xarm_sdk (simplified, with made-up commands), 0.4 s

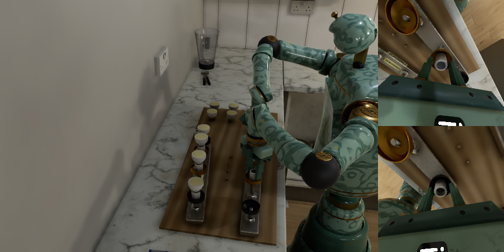R 377 38 1015, 0 0 -100, 90 -44 0, 40. L 375 270 1044, 0 -1 -100, -63 77 -1, 40. Base. Camera 373 1304 1821, 18 -84 -51, -98 -20 -1
right.set_servo_cartesian([377.3, 38.3, 1014.8, 180.0, -0.3, 64.1])
right.set_gripper_position(309)
left.set_servo_cartesian([375.4, 269.5, 1043.9, -179.7, -0.1, -140.6])
left.set_gripper_position(307)
base.move(0.0, 0.0, 0.0)

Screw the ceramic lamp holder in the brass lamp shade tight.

right.set_servo_cartesian([378.3, 37.5, 1013.4, 180.1, 0.2, 113.1])
left.set_servo_cartesian([375.5, 269.2, 1043.8, -180.0, -0.2, -91.7])
base.move(0.0, 0.1, 0.0)
